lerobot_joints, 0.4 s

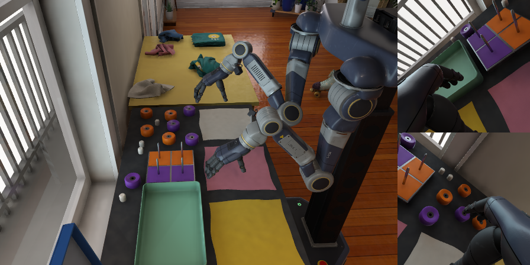R joints -61 51 65 122 -38 -98 -33, 440 -157 184, 0 0 -100, 100 0 0, 96, tips 15 -12 123, 21 106 124, 4 106 125, -13 107 122, -28 104 102. L joints 0 10 0 126 0 -99 -1, 417 199 120, 0 0 -100, -100 0 0, 96, tips 15 12 123, 21 -106 124, 4 -106 125, -13 -107 122, -28 -104 102. Torso joints 555. Base. Camera 544 960 848, -4 -80 -60, -100 5 0
{"right_j1.pos": -61.4, "right_j2.pos": 50.5, "right_j3.pos": 65.4, "right_j4.pos": 122.5, "right_j5.pos": -38.3, "right_j6.pos": -98.0, "right_j7.pos": -32.8, "right_grip.pos": 100, "right_thumb_x.pos": 14.9, "right_thumb_y.pos": -12.0, "right_thumb_z.pos": 123.1, "right_index_x.pos": 21.1, "right_index_y.pos": 105.6, "right_index_z.pos": 124.2, "right_middle_x.pos": 3.9, "right_middle_y.pos": 106.3, "right_middle_z.pos": 125.3, "right_ring_x.pos": -12.6, "right_ring_y.pos": 106.7, "right_ring_z.pos": 121.6, "right_little_x.pos": -28.2, "right_little_y.pos": 104.3, "right_little_z.pos": 102.2, "left_j1.pos": 0.4, "left_j2.pos": 10.1, "left_j3.pos": 0.5, "left_j4.pos": 125.8, "left_j5.pos": 0.5, "left_j6.pos": -98.9, "left_j7.pos": -0.6, "left_grip.pos": 100, "left_thumb_x.pos": 15.0, "left_thumb_y.pos": 12.0, "left_thumb_z.pos": 123.1, "left_index_x.pos": 21.1, "left_index_y.pos": -105.7, "left_index_z.pos": 124.2, "left_middle_x.pos": 4.0, "left_middle_y.pos": -106.2, "left_middle_z.pos": 125.3, "left_ring_x.pos": -12.6, "left_ring_y.pos": -106.9, "left_ring_z.pos": 121.5, "left_little_x.pos": -28.2, "left_little_y.pos": -104.4, "left_little_z.pos": 102.2, "t1.pos": 555.1, "forward.pos": 0.0, "left.pos": 0.0, "turn_left.pos": 0.0}

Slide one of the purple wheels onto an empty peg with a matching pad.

{"right_j1.pos": -61.8, "right_j2.pos": 50.4, "right_j3.pos": 65.3, "right_j4.pos": 123.3, "right_j5.pos": -38.5, "right_j6.pos": -98.4, "right_j7.pos": -32.9, "right_grip.pos": 100, "right_thumb_x.pos": 14.9, "right_thumb_y.pos": -12.0, "right_thumb_z.pos": 123.1, "right_index_x.pos": 21.1, "right_index_y.pos": 105.6, "right_index_z.pos": 124.2, "right_middle_x.pos": 3.9, "right_middle_y.pos": 106.3, "right_middle_z.pos": 125.3, "right_ring_x.pos": -12.6, "right_ring_y.pos": 106.7, "right_ring_z.pos": 121.6, "right_little_x.pos": -28.2, "right_little_y.pos": 104.3, "right_little_z.pos": 102.2, "left_j1.pos": 0.4, "left_j2.pos": 9.7, "left_j3.pos": 0.5, "left_j4.pos": 126.6, "left_j5.pos": 0.5, "left_j6.pos": -99.1, "left_j7.pos": -0.7, "left_grip.pos": 100, "left_thumb_x.pos": 15.0, "left_thumb_y.pos": 12.0, "left_thumb_z.pos": 123.1, "left_index_x.pos": 21.1, "left_index_y.pos": -105.7, "left_index_z.pos": 124.2, "left_middle_x.pos": 4.0, "left_middle_y.pos": -106.2, "left_middle_z.pos": 125.3, "left_ring_x.pos": -12.6, "left_ring_y.pos": -106.9, "left_ring_z.pos": 121.5, "left_little_x.pos": -28.2, "left_little_y.pos": -104.4, "left_little_z.pos": 102.2, "t1.pos": 555.1, "forward.pos": 65.4, "left.pos": -3.0, "turn_left.pos": 0.5}
